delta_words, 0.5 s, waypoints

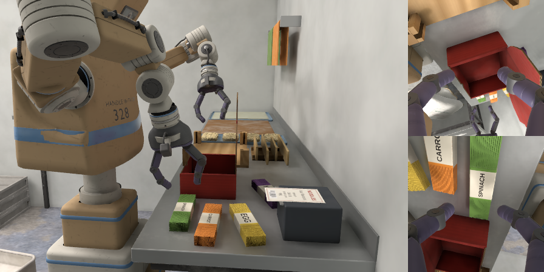R -50 257 729, 19 95 25, -98 17 8, 51, tips 0 -34 146, 0 34 147. L 28 169 1114, 6 89 -46, 94 -20 -28, 51, tips 0 34 146, 0 -33 146. Base. Camera 343, 0 21 98, 100 0 0

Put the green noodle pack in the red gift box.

R down 62 tipaway 0 open 1t500500500i500500500 L right 1 away 1 open 1t500500500i500500500 B500500500
